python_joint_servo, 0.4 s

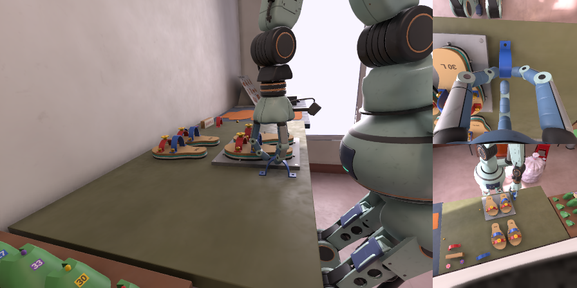R joints -32 18 139 -16 16 -15, 246 167 53, 0 0 -100, 48 88 0, 23, tips 0 -19 146, 18 11 146, -15 9 145. Torso joints 260. Base. Camera 199 699 254, 33 -90 -29, -94 -32 -8
arm.servo_j([-0.550, 0.308, 2.432, -0.285, 0.285, -0.255])
arm.gripper.move(0.023)
arm.move_thumb(0.000, -0.019, 0.146)
arm.move_index(0.018, 0.011, 0.146)
arm.move_middle(-0.015, 0.009, 0.145)
torso.move(0.260)
base.move(0.000, 0.000, 0.000)

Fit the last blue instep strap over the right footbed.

arm.servo_j([-0.554, 0.230, 2.428, -0.225, 0.364, -0.309])
arm.gripper.move(0.008)
arm.move_thumb(0.000, -0.017, 0.145)
arm.move_index(0.015, 0.009, 0.145)
